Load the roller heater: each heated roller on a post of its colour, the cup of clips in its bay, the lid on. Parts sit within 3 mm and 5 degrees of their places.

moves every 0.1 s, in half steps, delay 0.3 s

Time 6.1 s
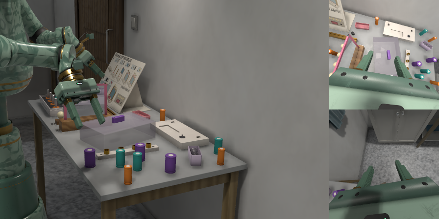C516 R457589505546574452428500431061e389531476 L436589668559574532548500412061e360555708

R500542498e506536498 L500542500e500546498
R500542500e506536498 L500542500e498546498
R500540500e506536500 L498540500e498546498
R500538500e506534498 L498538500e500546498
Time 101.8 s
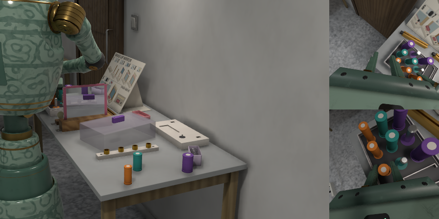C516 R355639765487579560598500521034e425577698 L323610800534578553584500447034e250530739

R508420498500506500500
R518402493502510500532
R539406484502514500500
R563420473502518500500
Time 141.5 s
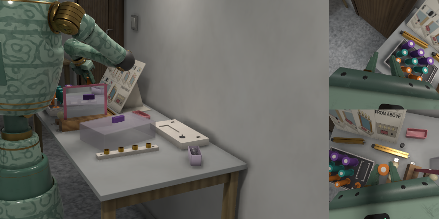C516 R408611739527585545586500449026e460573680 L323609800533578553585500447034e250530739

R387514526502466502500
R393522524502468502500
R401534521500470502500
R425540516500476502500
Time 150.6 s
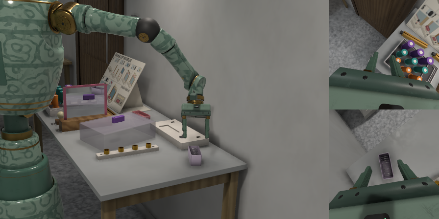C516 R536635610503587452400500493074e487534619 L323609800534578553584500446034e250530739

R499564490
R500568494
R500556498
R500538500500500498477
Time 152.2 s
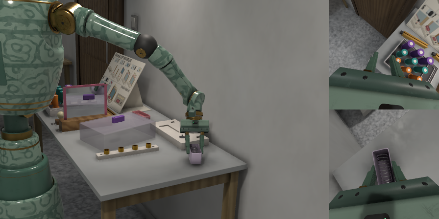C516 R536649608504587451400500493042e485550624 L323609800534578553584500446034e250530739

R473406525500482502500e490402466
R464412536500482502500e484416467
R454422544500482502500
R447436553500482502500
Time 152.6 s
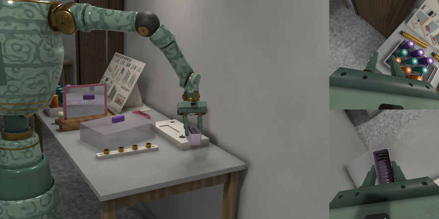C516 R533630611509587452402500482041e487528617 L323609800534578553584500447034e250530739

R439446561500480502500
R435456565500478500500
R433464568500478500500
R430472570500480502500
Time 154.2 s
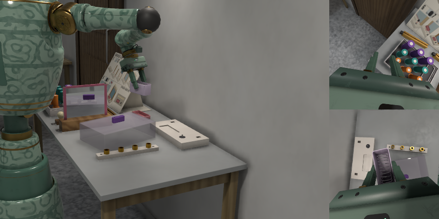C516 R478598665535587467431500427041e488525620 L323609800533578553585500447034e250530739

R441488561500480500500e501508598
R443484559502482500500e497488600
R437482563502480500500e490478613
R432482570500478500500e480472621
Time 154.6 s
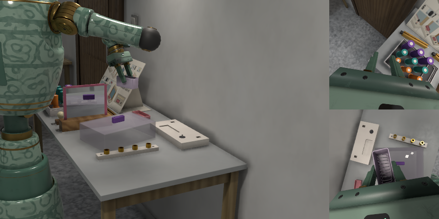C516 R463596680540587473445499416041e488544637 L323609800533578553585500447034e250530739

R430480572500476500500e470464620
R428480572500476502500e462462612
R428482570500476502500e450464607
R428482572500476502500e443458599
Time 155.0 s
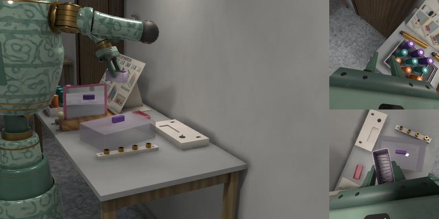C516 R449592694545587480459500409041e486540661 L323609800533578553585500447034e250530739

R428482572502476502500e437452589
R428482572502478502500e432454580
R426480572502478502500e432458570
R426480574500476502500e429472562
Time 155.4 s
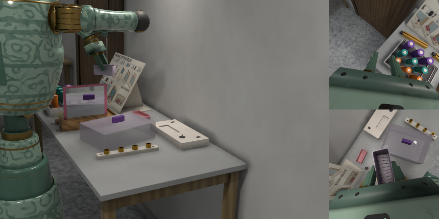C516 R434588709548587488476500403041e475531685 L323610800533578553585500447034e250530739

R428482572500476502500
R430484572502476502500
R428488572502476502500e430496542
R428496572502478502500
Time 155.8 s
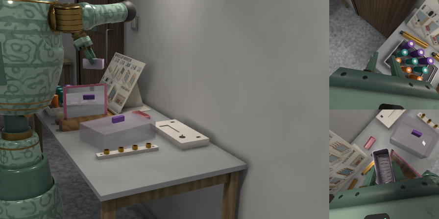C516 R418584725549587496493499400041e460522701 L323609800534578553584500447034e250530739

R426508574502478502500
R430524570500478502500
R435542563500478502500
R445562555502478502500
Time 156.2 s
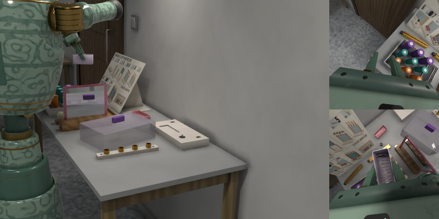C516 R402582740549587504509500400041e444521710 L323610800534578553585500447034e250530739

R456578544502478502500e454604500
R468590532502478502500
R479600521502480502500
R489604511500480502500
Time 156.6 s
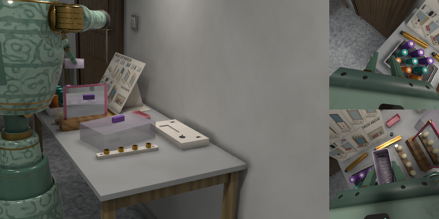C516 R389592753548587512525499403041e429533715 L323610800534578553585500447034e250530739

R496604502500482502500
R502586500502484502500
R504546498
R504514496500498500500
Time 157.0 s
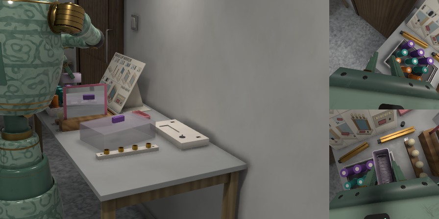C516 R384613758545587518539499408041e422554712 L323609800534578553584500447034e250530739

hold
hold
hold
hold
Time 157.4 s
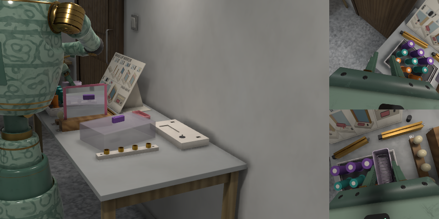C516 R384621758544587522544500410041e422562709 L323609800534578553584500446034e250530739

hold
R502498498
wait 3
R500538500500498500500
R500576500500496500500
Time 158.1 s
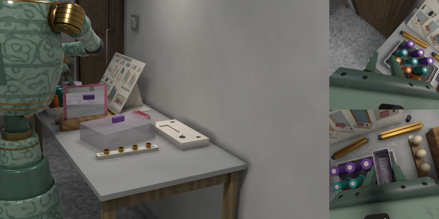C516 R384621758544587521544500410041e422562708 L323610800534578553584500446034e250530739

R500574498
R500550498
R500526498
hold
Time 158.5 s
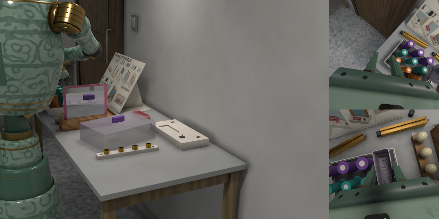C516 R385631758544587521545499411041e420566707 L323610800534578553584500447034e250530739

hold
hold
hold
hold
R500498500
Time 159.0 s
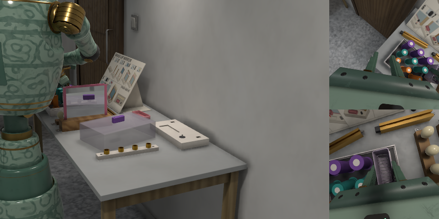C516 R384636758543587522545500411041e418569705 L323610800534578553584500446034e250530739

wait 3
R500500500504500504500
R502504498511500509500
R504508496515500511500
R504508496513500511500
R502508498509500510500
R504506498504500506500
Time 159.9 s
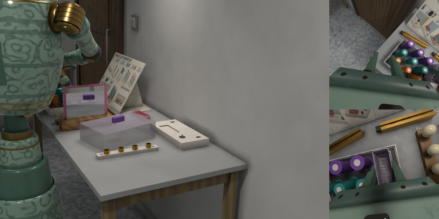C516 R384637758541588525545504411041e420569705 L323610800534578553584500446034e250530739

R506504498
R504504498496500494500
R500504500491500488500
R496504502489500485500
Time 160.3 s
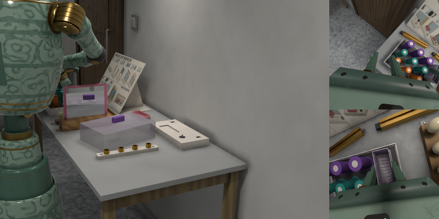C516 R385639757535589531545514412041e426571703 L323610800534578553584500446034e250530739

R496504502489500487500
R498506500494500492500
R500508500
R498508500
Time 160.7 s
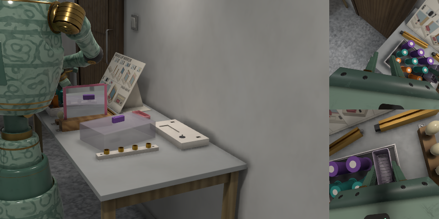C516 R385640758541587526545506411041e421571704 L323610800534578553585500447034e250530739

R498506500
R500504498
R500498498
hold
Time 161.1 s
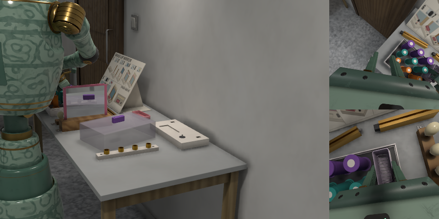C516 R385641758544587524545501411041e417571704 L323609800534578553584500446034e250530739

hold
hold
hold
hold
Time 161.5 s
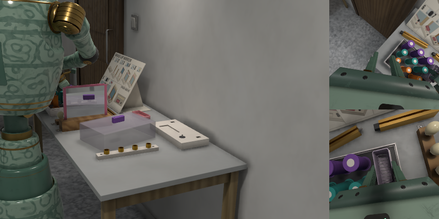C516 R385642758544587524546502411041e417571704 L323610800534578553584500446034e250530739

R500500500500500500510
R500500500500500500509
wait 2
R500496498
R500476498
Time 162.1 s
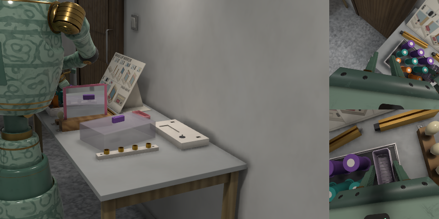C516 R385642758544587524546502411050e417571704 L323609800534578553584500446034e250530739

R502454500
R502434500502500496500
R502424500502500492500
R500434502500500492500
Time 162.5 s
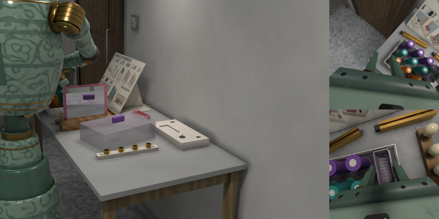C516 R385638758544587524546502411050e417571704 L323610800534578553584500446034e250530739

R500454502500500494500
R500478500
R502492500
R502498498500500498500
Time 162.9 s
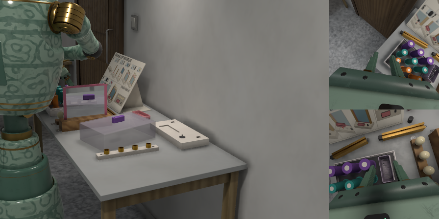C516 R385624758547585525546500411050e420566707 L323609800534578553584500446034e250530739

hold
hold
B500500499
B501504492
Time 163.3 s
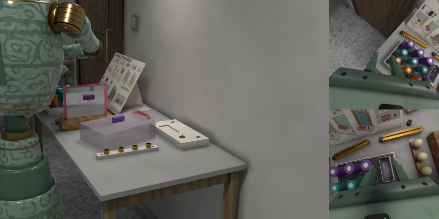C516 R385623758549584525546500411050e421564707 L323610800534578553584500446034e250530739

B502511479
B504520464
B506527451
B507532441
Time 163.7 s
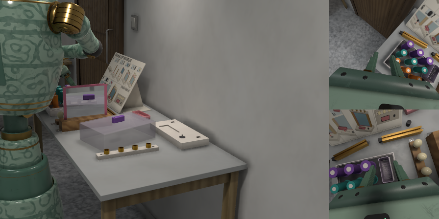C516 R386622758549584524544500410050e420564707 L324609800534578553584500445034e251530740

B508535433
B509538428
B509538427
B509537430
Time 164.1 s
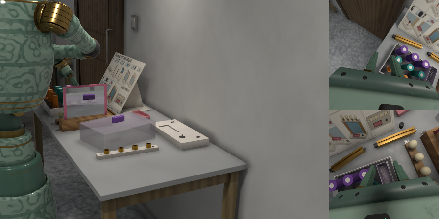C516 R393623757552584516530500405050e419564703 L338610809542578547574500433034e255530759

B508534436
B507529445
B505522457
B503516470
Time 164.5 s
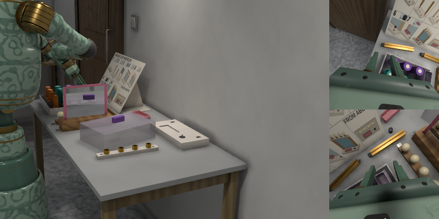C516 R402623755554584505509500400050e416565696 L359610817551578537558500419034e268530786

B501508485
hold
hold
hold
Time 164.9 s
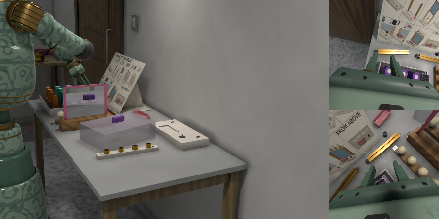C516 R406623753555584498497500400050e413564692 L372610820555578530548500412034e279530801

hold
R502474496500496500500 L490484507500496500500
R505446490500492502500 L479464513502492498500
R517426471500488502500 L467442522502488496500
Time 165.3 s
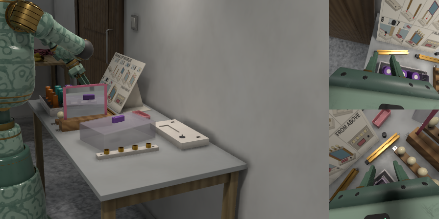C516 R406623753555584498497500400050e413564692 L372609820555578530548500412034e279530802

R529420448500484502500 L460428530502482496500
R540430430500482504500 L456422534504480496500
R546448417498482504500 L458424532504480496500
R551460409498482504500 L460430530502482496500
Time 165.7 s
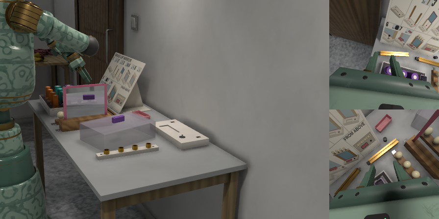C516 R409611749554584503505500400050e419560689 L366600824554576535554500416034e273527801

R551472407496480504500e560492393 L463438526502484498500
R553480405496480504500e550504379 L473452519502488498500
R553484401498480504500 L483468513502492500500
R553488401498480504500 L490484507
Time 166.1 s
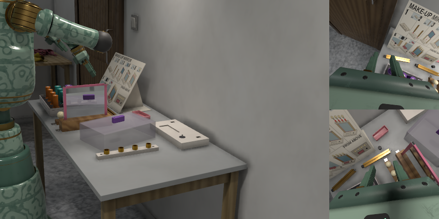C516 R419600731550586510519501402050e436553673 L357585830551574544565499424034e262523797

R553490403498478502500
R553490403498478502500
R553492403496480504500
R553496403496480504500
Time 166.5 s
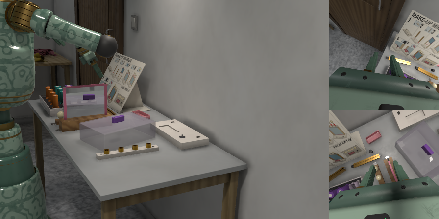C516 R430597711546587517534501406050e445554645 L354579833549574547569500428034e257522795

R551502403498480504500
R551514405498480502500
R549526407498480502500
R546548416498480502500
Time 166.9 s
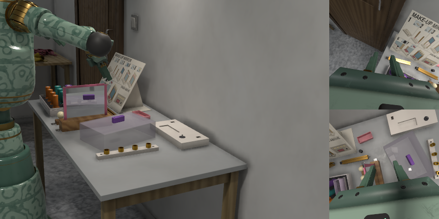C516 R442596690540589522548500412050e444548613 L354579833549573547569500428034e257522795

R538566428498480504500
R525580449498482504500
R514584469498484502500
R507570484500488500500
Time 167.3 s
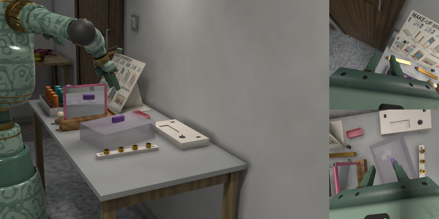C516 R452604671535590526561500421050e434535588 L354579833549573547569500428034e257522795

R502548494500494500500
R498524498
hold
R498500500500500500500
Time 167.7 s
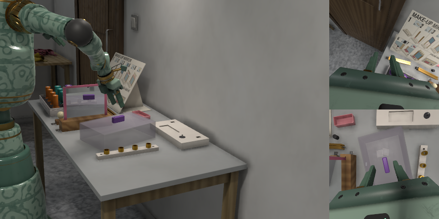C516 R456620665531590529569500427050e432535586 L354579833549574547569500428034e257523795

hold
R500502500
R504514502
R506532502
R504546502
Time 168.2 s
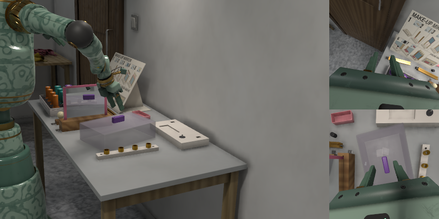C516 R455622665531591529569500428050e432536586 L354579833549573547569500428034e257522795

R502550500
R502540500
R500528500500500500476
R498516500
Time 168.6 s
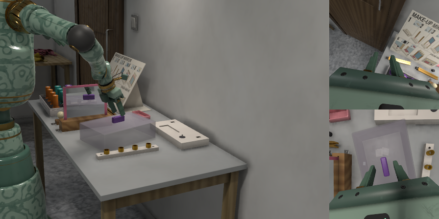C516 R456630666531591529569500428050e433540588 L354579833549574547569500428034e257522795

R500506498
hold
R500500500
R498500500500500500484
